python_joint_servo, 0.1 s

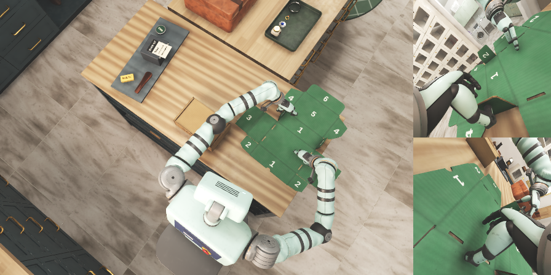R joints 55 47 -21 98 109 -99 -8, 558 -173 13, 15 -2 -99, 22 98 1, 47, tips 12 0 103, 12 82 104, 5 37 62. L joints 98 24 -63 30 138 -76 -36, 692 6 56, 4 -15 -99, -25 96 -15, 25, tips 13 -13 91, 13 -65 91, 5 -37 62. Torso joints 173. Base. Camera 76 -33 1444, 20 20 -96, 60 -80 -4
right.servo_j([0.964, 0.819, -0.359, 1.702, 1.898, -1.719, -0.140])
right.gripper.move(0.047)
right.move_thumb(0.012, 0.000, 0.103)
right.move_index(0.012, 0.082, 0.104)
right.move_middle(0.005, 0.037, 0.062)
left.servo_j([1.713, 0.417, -1.092, 0.525, 2.414, -1.324, -0.634])
left.gripper.move(0.025)
left.move_thumb(0.013, -0.013, 0.091)
left.move_index(0.013, -0.065, 0.091)
left.move_middle(0.005, -0.037, 0.062)
torso.move(0.173)
base.move(0.000, 0.000, 0.000)

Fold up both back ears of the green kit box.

right.servo_j([0.936, 0.802, -0.343, 1.693, 1.887, -1.693, -0.173])
right.gripper.move(0.030)
right.move_thumb(0.018, 0.006, 0.102)
right.move_index(0.012, 0.080, 0.104)
left.servo_j([1.683, 0.436, -1.114, 0.652, 2.332, -1.142, -0.558])
left.gripper.move(0.017)
left.move_thumb(0.013, -0.021, 0.089)
left.move_index(0.014, -0.058, 0.089)
left.move_middle(0.005, -0.037, 0.060)
torso.move(0.172)
